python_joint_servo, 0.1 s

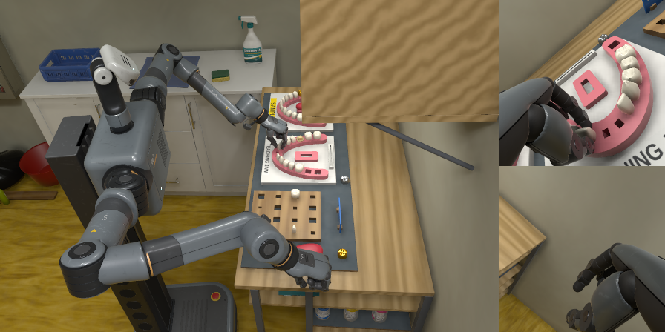R joints 85 114 -85 120 88 -50 30, 540 -429 330, 0 -1 -100, 100 -1 0, 13, tips 17 26 123, 25 66 125, 6 44 75, -13 40 67. L joints 4 93 -43 117 30 -21 59, 499 379 64, 5 -2 -100, -99 16 -5, 1, tips 17 -34 123, 24 -58 125, 6 -45 63, -14 -43 57. Torso joints 768. Camera 473 -1008 1270, -6 73 -69, 100 -1 -9
right.servo_j([1.483, 1.987, -1.480, 2.097, 1.542, -0.874, 0.529])
right.gripper.move(0.013)
right.move_thumb(0.017, 0.026, 0.123)
right.move_index(0.025, 0.066, 0.125)
right.move_middle(0.006, 0.044, 0.075)
right.move_ring(-0.013, 0.040, 0.067)
left.servo_j([0.073, 1.616, -0.758, 2.035, 0.530, -0.374, 1.029])
left.gripper.move(0.001)
left.move_thumb(0.017, -0.034, 0.123)
left.move_index(0.024, -0.058, 0.125)
left.move_middle(0.006, -0.045, 0.063)
left.move_ring(-0.014, -0.043, 0.057)
torso.move(0.768)

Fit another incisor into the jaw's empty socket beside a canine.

right.servo_j([1.483, 1.987, -1.480, 2.097, 1.541, -0.874, 0.530])
right.move_thumb(0.017, 0.025, 0.123)
right.move_index(0.025, 0.067, 0.125)
right.move_middle(0.006, 0.043, 0.074)
left.servo_j([0.075, 1.616, -0.758, 2.035, 0.532, -0.376, 1.028])
left.gripper.move(0.000)
left.move_thumb(0.017, -0.035, 0.123)
left.move_index(0.024, -0.057, 0.124)
left.move_middle(0.006, -0.044, 0.064)
left.move_ring(-0.013, -0.043, 0.057)
